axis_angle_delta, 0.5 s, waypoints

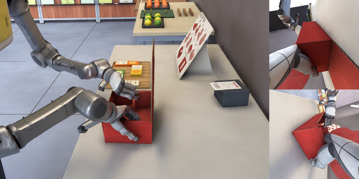R 596 -131 38, 62 -2 -79, 3 100 1, 33, tips 15 32 134, 25 82 136, 7 80 136, -11 75 131. L 601 121 58, 91 -6 -42, 0 99 -16, 0, tips 19 -44 122, 19 -57 124, 7 -48 68, -11 -47 60. Base. Camera 653 -1010 627, -6 90 -43, 100 5 -3

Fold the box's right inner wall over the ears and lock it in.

right position: 0.1 -0.1 -0.1; rotation: 0.41 0.90 -0.11 1.0; gripper: 2.6; thumb: 0.1 0.6 0.0; index: 0.0 -0.2 0.0; middle: 0.0 -0.1 0.0; ring: 0.0 0.0 0.0
left position: 0.0 0.0 -0.2; rotation: 0.20 -0.90 -0.38 0.5; gripper: 0.0; thumb: 0.4 -2.7 -1.5; index: 0.6 2.5 -1.8; middle: 0.0 0.0 0.0; ring: 0.0 0.0 0.0
